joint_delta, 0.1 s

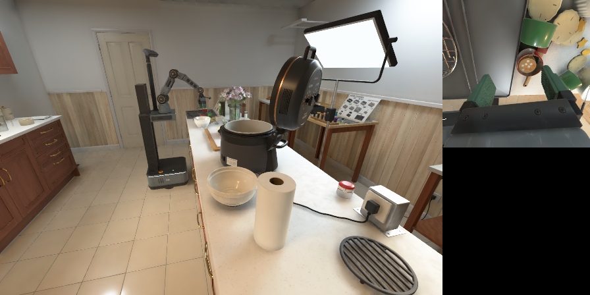R joints 17 25 104 -11 47 -29, 501 -159 125, 5 -16 -99, 32 -93 17, 86. Torso joints 568. Base. Camera 204 -2320 545, 21 89 -40, 97 -24 -1

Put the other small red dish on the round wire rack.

R534516509475466579500 B500500500
